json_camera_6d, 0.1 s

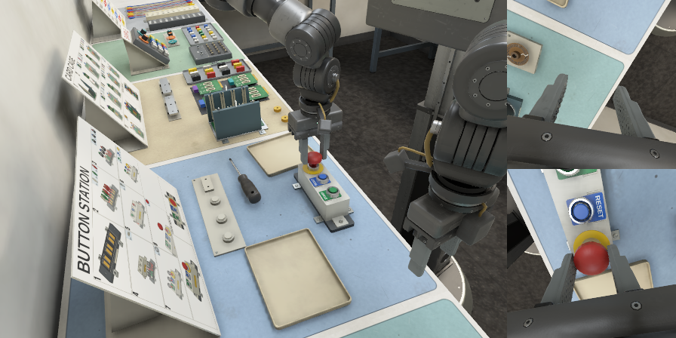R 143 -31 856, 8 78 62, -95 25 -19, 38. L 261 126 525, 8 78 62, 87 -36 34, 56. Base. Camera 617, -8 -78 -62
{"right": {"position": [0.143, -0.031, 0.856], "rotation": [0.304, 0.577, -0.758, -0.949, 0.248, -0.193], "gripper": 0.038}, "left": {"position": [0.261, 0.126, 0.525], "rotation": [-0.488, -0.517, 0.703, 0.869, -0.359, 0.339], "gripper": 0.056}, "base": [0.000, 0.000, 0.000]}

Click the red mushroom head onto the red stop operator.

{"right": {"position": [0.144, -0.020, 0.864], "rotation": [0.304, 0.578, -0.757, -0.950, 0.248, -0.193], "gripper": 0.027}, "left": {"position": [0.261, 0.127, 0.525], "rotation": [-0.488, -0.517, 0.703, 0.869, -0.360, 0.339], "gripper": 0.056}, "base": [0.000, 0.000, -0.001]}
